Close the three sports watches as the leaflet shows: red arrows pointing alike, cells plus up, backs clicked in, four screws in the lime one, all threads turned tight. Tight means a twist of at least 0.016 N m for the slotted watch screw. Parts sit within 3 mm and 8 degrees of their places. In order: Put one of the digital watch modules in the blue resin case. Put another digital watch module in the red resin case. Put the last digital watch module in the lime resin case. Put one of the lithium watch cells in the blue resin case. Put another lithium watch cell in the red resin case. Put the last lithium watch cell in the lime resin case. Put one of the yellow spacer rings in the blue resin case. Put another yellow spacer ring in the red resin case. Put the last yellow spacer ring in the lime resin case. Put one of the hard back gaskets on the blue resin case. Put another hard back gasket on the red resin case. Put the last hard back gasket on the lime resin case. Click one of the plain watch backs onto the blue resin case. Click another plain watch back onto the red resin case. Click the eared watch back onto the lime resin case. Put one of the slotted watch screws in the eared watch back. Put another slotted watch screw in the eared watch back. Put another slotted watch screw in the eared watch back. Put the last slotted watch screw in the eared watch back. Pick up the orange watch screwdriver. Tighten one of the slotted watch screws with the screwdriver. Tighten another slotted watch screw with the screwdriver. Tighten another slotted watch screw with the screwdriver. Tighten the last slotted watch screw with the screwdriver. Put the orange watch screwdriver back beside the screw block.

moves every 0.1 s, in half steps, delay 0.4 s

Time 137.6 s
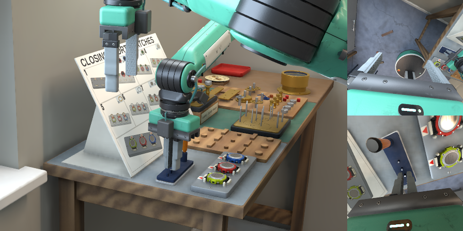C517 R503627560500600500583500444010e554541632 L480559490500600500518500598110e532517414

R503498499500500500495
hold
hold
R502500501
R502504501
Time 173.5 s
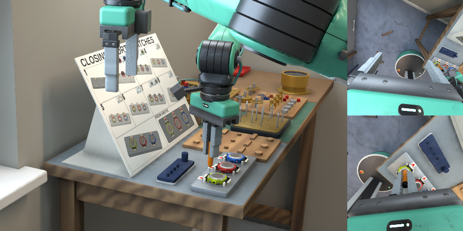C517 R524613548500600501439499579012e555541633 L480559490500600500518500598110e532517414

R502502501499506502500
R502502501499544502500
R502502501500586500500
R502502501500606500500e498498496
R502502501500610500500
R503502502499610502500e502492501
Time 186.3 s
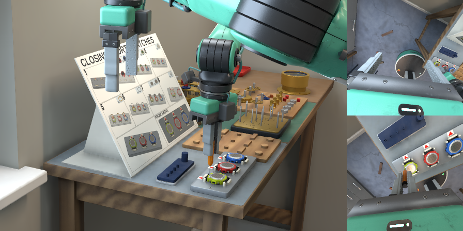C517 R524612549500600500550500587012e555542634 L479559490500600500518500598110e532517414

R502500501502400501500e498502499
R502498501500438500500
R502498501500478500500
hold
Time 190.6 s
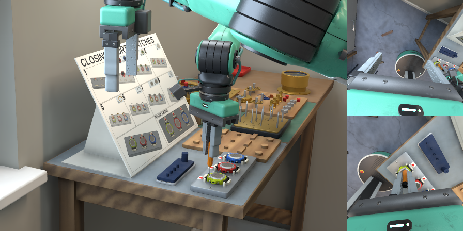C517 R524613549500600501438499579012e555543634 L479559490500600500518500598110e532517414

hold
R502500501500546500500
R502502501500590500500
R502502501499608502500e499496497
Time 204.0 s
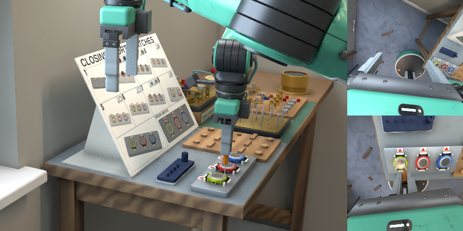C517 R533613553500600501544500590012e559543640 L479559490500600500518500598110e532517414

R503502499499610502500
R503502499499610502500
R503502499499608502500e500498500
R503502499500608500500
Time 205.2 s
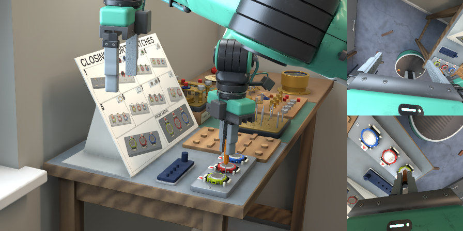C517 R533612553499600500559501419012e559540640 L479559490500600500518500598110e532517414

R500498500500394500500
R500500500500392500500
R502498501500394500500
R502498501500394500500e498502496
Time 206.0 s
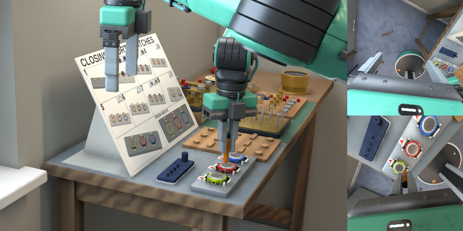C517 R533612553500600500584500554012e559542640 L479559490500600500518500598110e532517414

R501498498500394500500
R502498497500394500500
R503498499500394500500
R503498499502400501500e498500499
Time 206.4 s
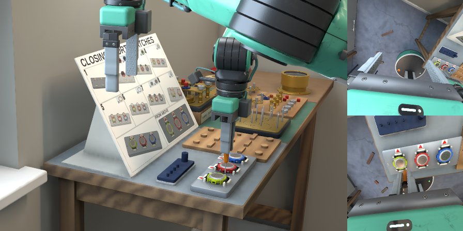C517 R533612553500600500510500599012e559544640 L479559490500600500518500598110e532517414

R503498499502438501500
R503498499500478500500
hold
hold
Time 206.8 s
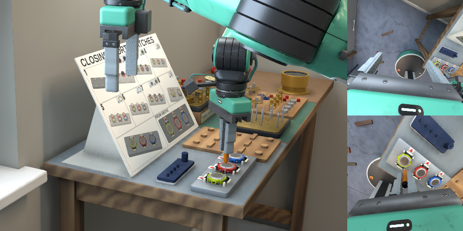C517 R533612552500600501441499581012e559544640 L479559490500600500518500598110e532517414

R502502501
R502506501
R499504504
R498500506499498502500
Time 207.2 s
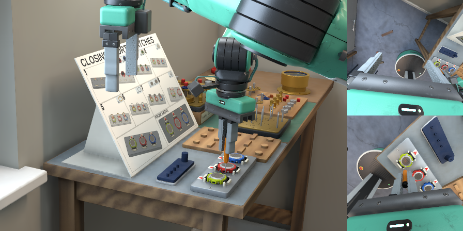C517 R533612552500600500438500578012e559544640 L479559490500600500518500598110e532517414

R501502503
R503502499502500501500
R503502499
hold
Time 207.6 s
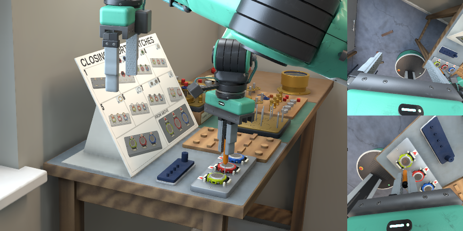C517 R533613553500600500437501578012e559545640 L480559490500600500518500598110e532517414

hold
R502502501500546500500
R502502501500590500500
R503502502500608500500e500498500
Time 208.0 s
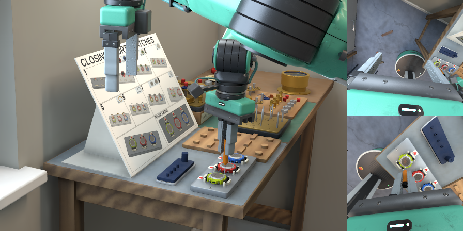C517 R533613553500600500437500578012e559545640 L479559490500600500518500598110e532517414

R503502502500610500500
R503502502500610500500
R503502502500610500500e500498500
R503502502500610500500
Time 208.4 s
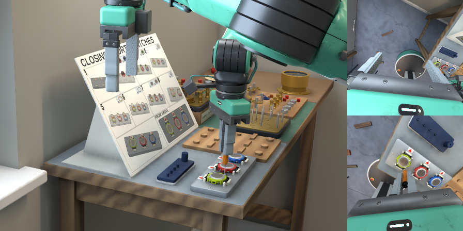C517 R533613553500600500495500600012e559544640 L479559490500600500518500598110e532517414

R502502501500608500500
R503502499500610500500
R503502499499610502500e500500500
R503502499499610502500
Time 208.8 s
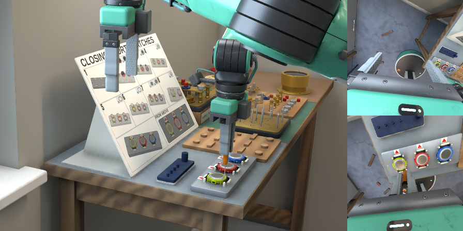C517 R533613553500600500568500573012e559544640 L480559490500600500518500598110e532517414

R503502499500610500500e500494500
R503502499500610500500
R503502499499610502500
R503502499499610502500
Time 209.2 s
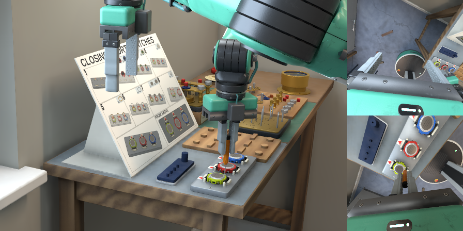C517 R533613553500600500599500511012e559543640 L480559490500600500518500598110e532517414

R503502499500602500500
R500496500500560500500
R502492501500508500500e499492497
R502492501500454500500e500496500
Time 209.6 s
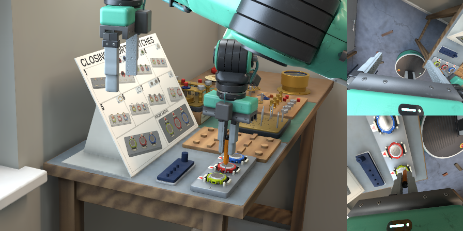C517 R533613553500600500570500428012e559543640 L480559490500600500518500598110e532517414

R503496499500414500500e498504499
R502500501500396500500
R502498501499394502500
R502498501499394502500e502500501
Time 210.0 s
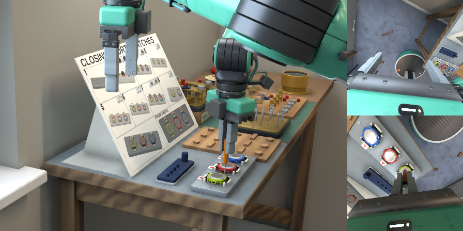C517 R533612553500600500569500427012e559542640 L479559490500600500518500598110e532517414

R502498501500394500500
R501498498500392500500
R501498498500392500500
R502500501500394500500
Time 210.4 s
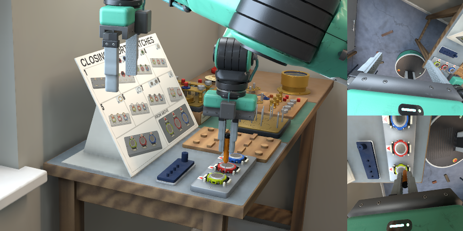C517 R533612553499600500600501497012e560543640 L479559490500600500518500598110e532517414

R502500501500394500500e498502496
R501498498502394501500
R501498498502394501500
R503498499500394500500
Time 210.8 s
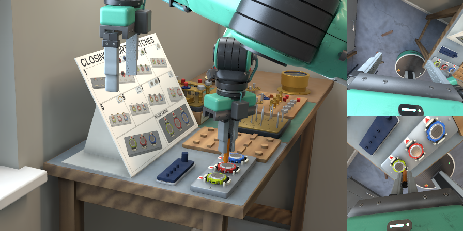C517 R533612553500600500572500570012e560544641 L479559490500600500518500598110e532517414

R502498501500394500500
R503498499500392500500e498500496
R503498499500400500500
R503498499500438500500
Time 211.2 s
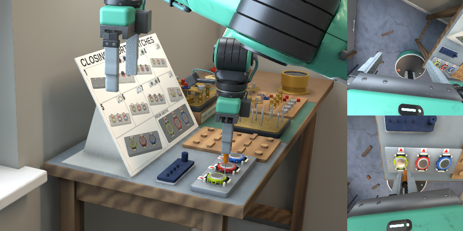C517 R533612553500600500501500600012e559545640 L479559490500600500518500598110e532517414

R503500499500478500500
hold
R502498501
R502498501
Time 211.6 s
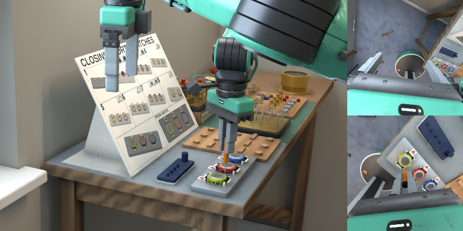C517 R533612553500600500438500578012e559545640 L479559490500600500518500598110e532517414

R502500501500498500500
R503504499
R501504503
R499500504
R501502503
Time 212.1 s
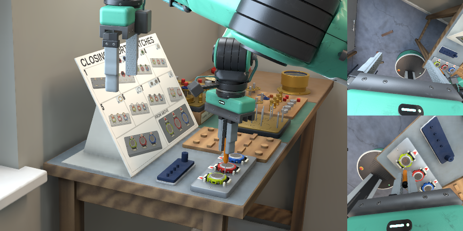C517 R533612553500600500437500578012e559545640 L479559490500600500518500598110e532517414

R503502499
hold
hold
hold
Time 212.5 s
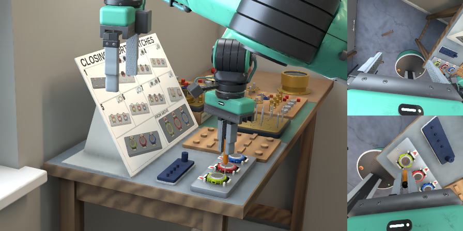C517 R533613553501600499437501578012e559546641 L480559490500600500518500598110e532517414

R502502501500546500500
R502502501500590500500
R502502501500608500500e500496500
R502502501500610500500
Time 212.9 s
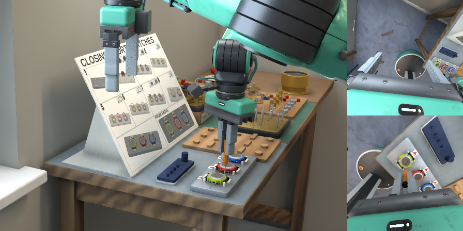C517 R533613553500600500437500578012e559545640 L479559490500600500518500598110e532517414

R502502501502610501500
R502502501501610503500
R503502502499610502500e502500501
R503502502499610502500
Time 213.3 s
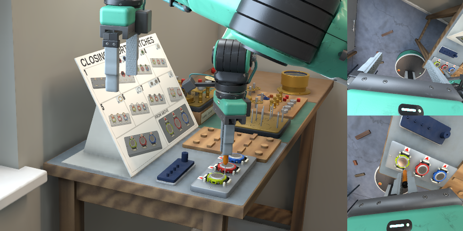C517 R533613553500600500515500599012e559545640 L480559490500600500518500598110e532517414

R502502501500610500500
R502502501500610500500e498502499
R502502501500610500500
R502502501499610502500e499496497
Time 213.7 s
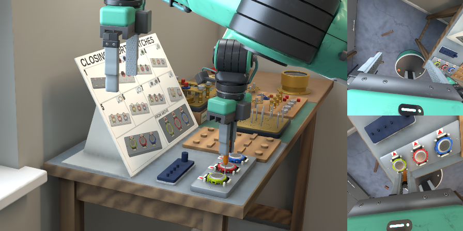C517 R533613553500600500582500557012e559544640 L480559490500600500518500598110e532517414

R502502501499610502500
R502502501500610500500
R502502501500610500500
R503500499502602501500e498496499
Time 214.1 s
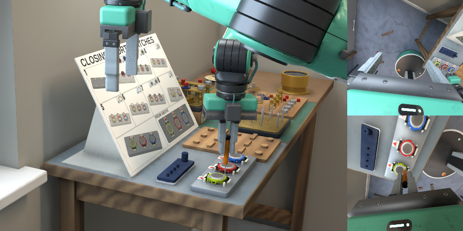C517 R533613553500600500600500490012e559544640 L480559490500600500518500598110e532517414

R502496501502560501500
R502492501500508500500
R502492501500452500500
R502496501501412503500
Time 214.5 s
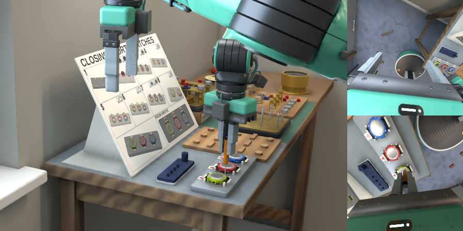C517 R533613553500600500559500419012e559543640 L479559490500600500518500598110e532517414

R501498498499396502500e500502500
R503498499500396500500
R502498501500394500500
R502500501500394500500
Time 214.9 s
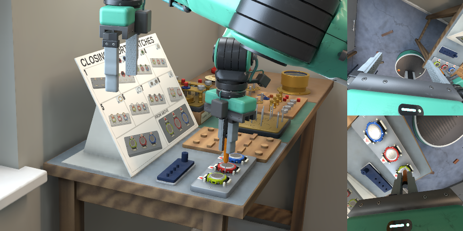C517 R533612553499600500587501450012e560543640 L479559490500600500518500598110e532517414

R500500500500394500500e498502499
R500498500500394500500
R501498498502394501500
R503498499502392501500
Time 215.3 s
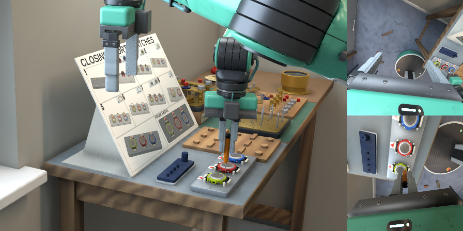C517 R533612553500600500599500517012e560544641 L479559490500600500518500598110e532517414

R503498499500394500500
R502498501500394500500e500504500
R502500501500392500500
R501498498500394500500
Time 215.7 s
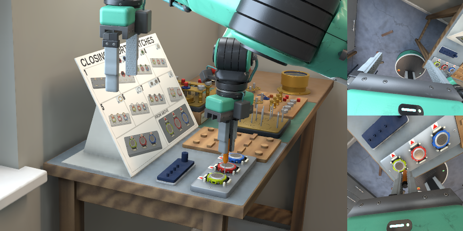C517 R533612553499600500556500583012e559545640 L479559490500600500518500598110e532517414

R501498498502394501500e496502495
R503498499502400501500
R503498499500436500500
hold
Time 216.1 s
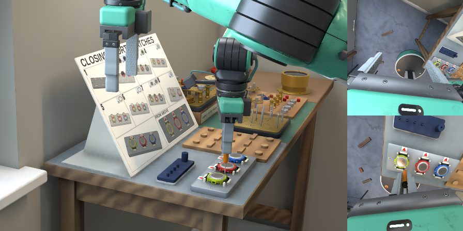C517 R533612553500600500481500598012e559546641 L479559490500600500518500598110e532517414

hold
R502500501500500500500
hold
R503498499
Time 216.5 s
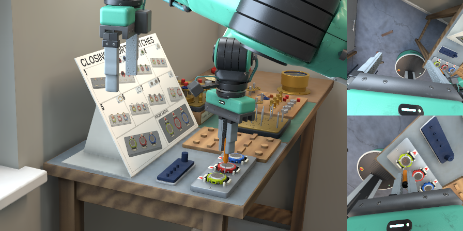C517 R533612553500600500437500578012e559546640 L479559490500600500518500598110e532517414

hold
hold
hold
R503498499
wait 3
R503500499
R502504501
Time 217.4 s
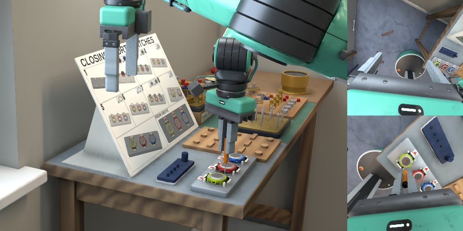C517 R533612552500600500437500578012e559546640 L479559490500600500518500598110e532517414

R501504503
R499500504
R501500503
R503502499
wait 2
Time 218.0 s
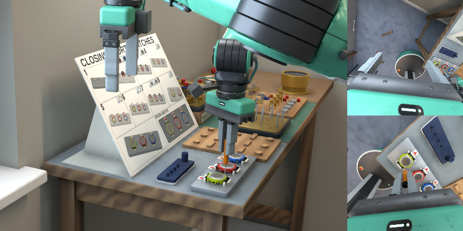C517 R533613553500600500437500578012e559546640 L479559490500600500518500598110e532517414

R503500499
hold
R503500499500506500500
R503500499500544500500
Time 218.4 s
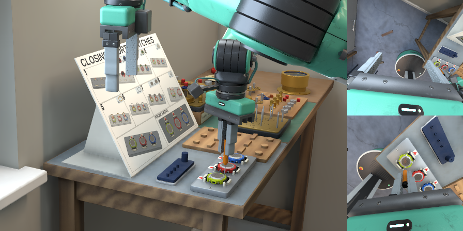C517 R533613553500600500437500578012e559546640 L479559490500600500518500598110e532517414

R503500502500586500500e499496497
R503500502500606500500
R503500502500608500500
R502500501500608500500
R502500501500608500500e501498503
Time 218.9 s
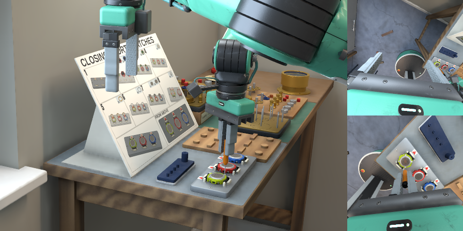C517 R533613553500600500456499590012e559546640 L479559490500600500518500598110e532517414

R503500502499608502500
R503500502499608502500
R503500499500608500500e498500499
R503500499500608500500
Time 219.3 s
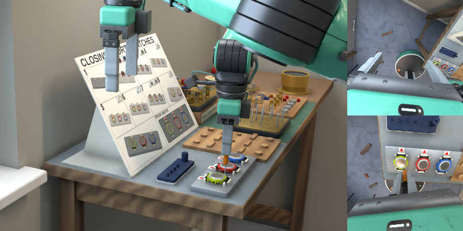C517 R533613553500600501535499594012e559545640 L480559490500600500518500598110e532517414

R503500499500608500500e498496496
R504500501500610500500
R503500499500610500500
R503500499499608502500
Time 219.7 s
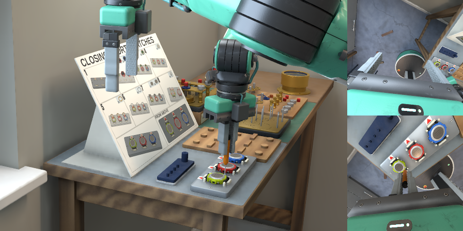C517 R533613553500600501592500540012e559545640 L479559490500600500518500598110e532517414

R503500499499608502500e500498500
R503500499497600501500
R502496501500558500500
R502492501500506500500
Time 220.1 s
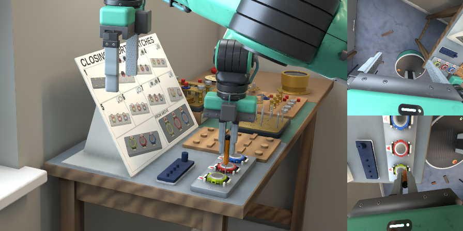C517 R533613553500600501592500460012e559545640 L479559490500600500518500598110e532517414

R503492499500452500500
R503494499500412500500e500496500
R502498501500396500500
R500498500500394500500
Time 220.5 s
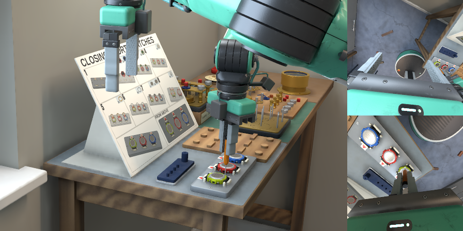C517 R533613553500600501558501418012e559544640 L479559490500600500518500598110e532517414

R500498500500394500500
R502498501500394500500
R502498501500394500500e500500500
R503498499500394500500
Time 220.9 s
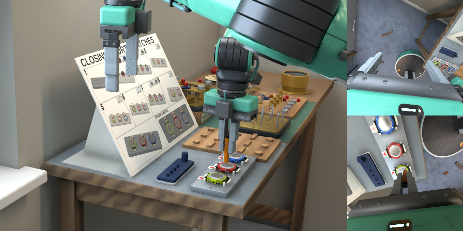C517 R533612553500600500598500478012e560544640 L480559490500600500518500598110e532517414

R501498498500394500500
R501500498502392501500
R502498501502392501500
R502498501500394500500e500502500
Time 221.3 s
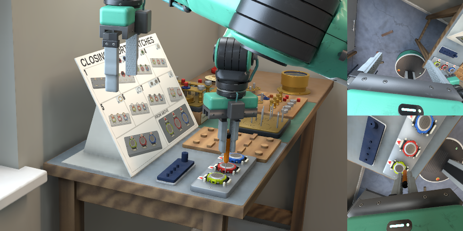C517 R533612553500600500584500554012e560545641 L479559490500600500518500598110e532517414

R503498499500394500500
R503498499500394500500
R501500498500392500500e498504499
R501500498500400500500
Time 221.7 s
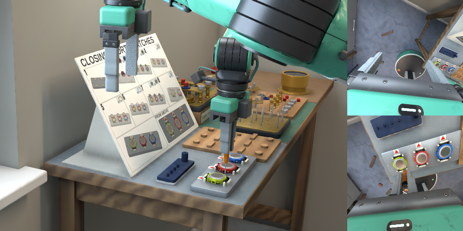C517 R533612553500600500530500596012e559546641 L479559490500600500518500598110e532517414

R503498499502438501500
R503498499502478501500
R502498501
hold
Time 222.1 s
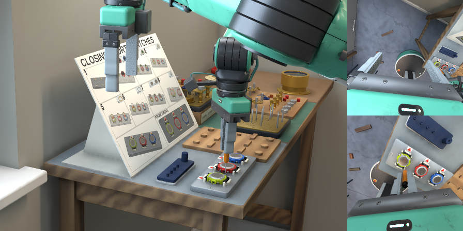C517 R533612553500600500453500588012e559546640 L479559490500600500518500598110e532517414

hold
R503502499
R502504501
R501504503
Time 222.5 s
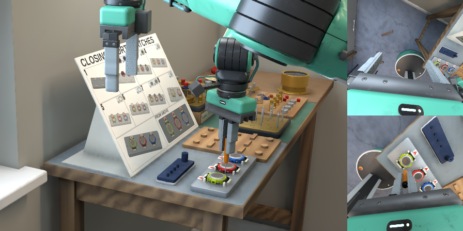C517 R533612553500600501437499578012e559546640 L479559490500600500518500598110e532517414

R498500503
R499500502
R503502499
hold
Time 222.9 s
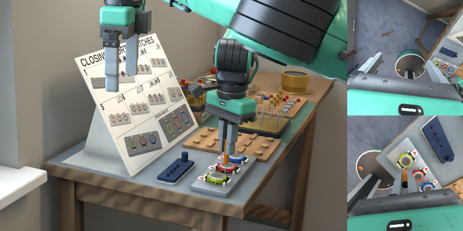C517 R533613553500600501437499578012e559547640 L479559490500600500518500598110e532517414

hold
R503498499
hold
hold
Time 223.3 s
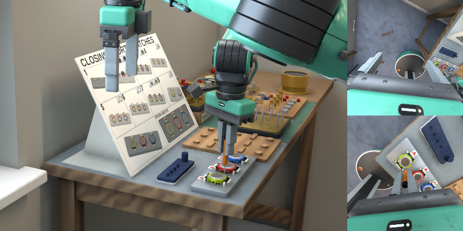C517 R533613553499600501437499578012e559547640 L479559490500600500518500598110e532517414

R502498501
R501496503
R501494503
R502494501498498499500
R503494499500494500500
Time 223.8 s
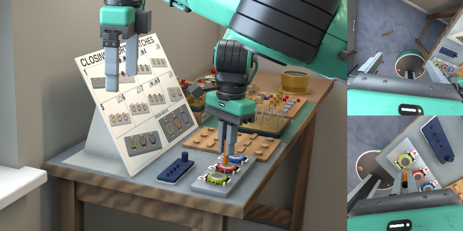C517 R533613553500600501437499578012e559547640 L479559490500600500518500598110e532517414

R503494499500492500500
R504494498500498500500
R505496496500506500500
R505498496500506500500
